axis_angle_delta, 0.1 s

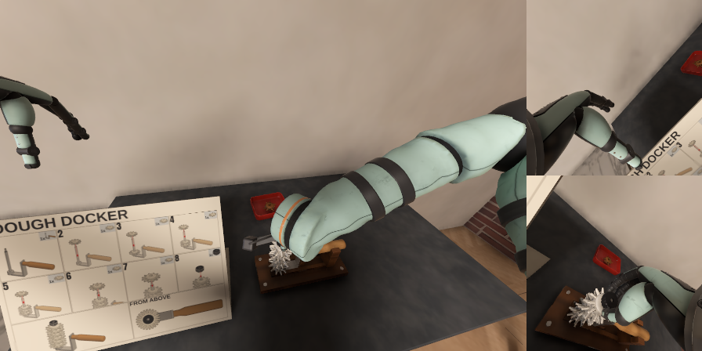R 433 -102 155, -1 -1 -100, 98 -21 -1, 22, tips 9 23 104, 21 57 105, 4 58 105. L 489 277 396, 0 0 -100, -100 0 0, 81, tips 13 10 103, 18 -89 104, 3 -90 105. Base. Camera 185 -10 531, 81 -13 -58, -14 -99 3

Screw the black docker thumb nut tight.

right position: 0.0 -0.3 0.0; rotation: 0.03 0.02 1.00 23.5; gripper: 2.5; thumb: 0.1 -0.2 0.0; index: 0.0 0.2 0.0; middle: 0.0 0.1 0.0
left position: 0.0 -0.3 0.1; rotation: 1.00 0.05 -0.03 0.1
base: 0.0 0.0 0.0
